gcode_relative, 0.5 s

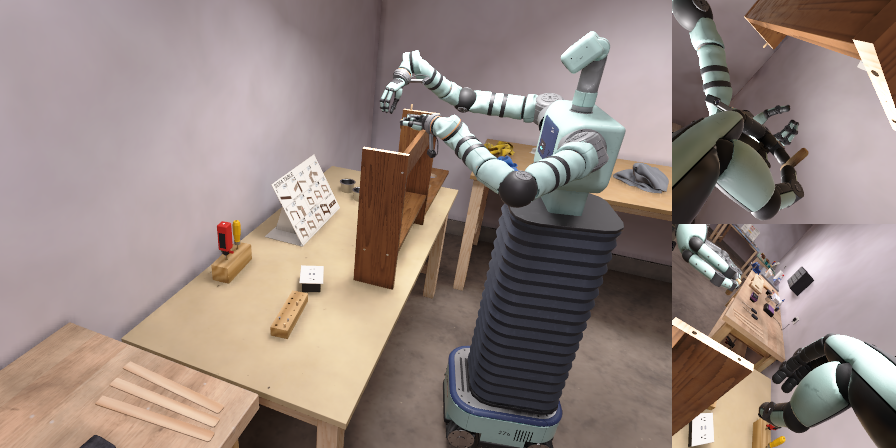R 605 -51 1365, 13 25 -96, 48 83 28, 22, tips 13 22 104, 18 57 105, 3 57 105. L 558 103 1373, 99 -16 -3, 16 99 -2, 0, tips 15 -31 90, 16 -46 91, 5 -38 54. Base. Camera 505 1601 1787, 14 -87 -47, -98 -18 4

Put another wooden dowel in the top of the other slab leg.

T1 G91 G1 X-0.2 Y3.8 Z0.3 A-0.2 B0.0 C0.0 S21.8
T2 G91 G1 X-0.3 Y3.9 Z-0.1 A-0.2 B0.0 C0.0 S0.0
M100 (base) 0.1 0.3 0.0
